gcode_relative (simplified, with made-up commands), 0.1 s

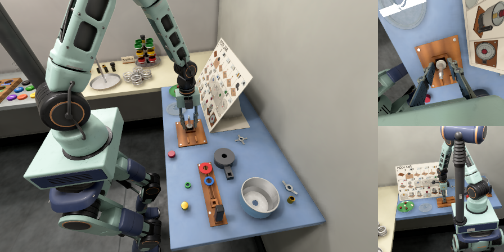R 375 195 847, 0 0 -100, 100 0 0, 41. Base. Camera 320 -415 1435, 6 71 -70, 99 -14 -5

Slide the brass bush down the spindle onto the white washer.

G91 G1 X0.0 Y0.0 Z7.0
